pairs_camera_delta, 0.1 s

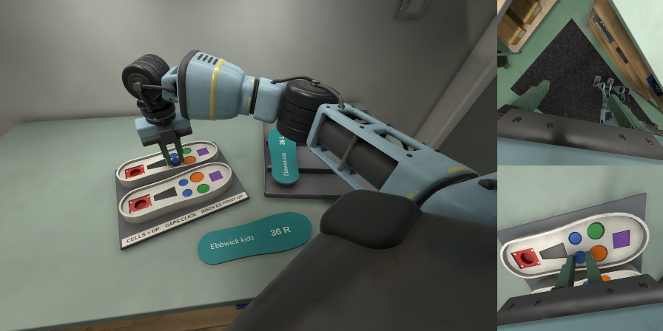R -192 -19 553, 1 73 69, 89 -31 32, 20. L -514 230 -92, 0 72 69, 75 -46 48, 110. Base. Head -41 44. Camera 422, 0 -72 -69

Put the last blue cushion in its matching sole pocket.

R: position x=+0 y=+4 z=+3 grip=-6
